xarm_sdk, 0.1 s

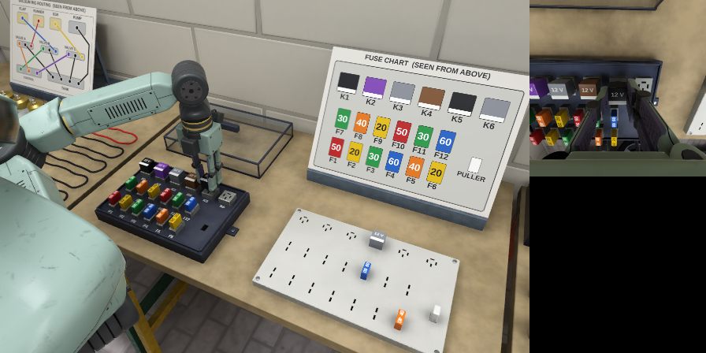R 623 68 68, 0 0 -100, 2 -100 0, 27. Base. Camera 80 -411 675, 65 39 -65, 47 -88 -5
arm.set_servo_cartesian([623.0, 67.6, 68.3, 180.0, 0.2, 1.2])
arm.set_gripper_position(190)
base.move(0.0, 0.0, 0.0)

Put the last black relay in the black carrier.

arm.set_servo_cartesian([623.0, 67.6, 61.3, 179.9, 0.2, 1.2])
arm.set_gripper_position(0)
base.move(0.1, 0.0, 0.0)
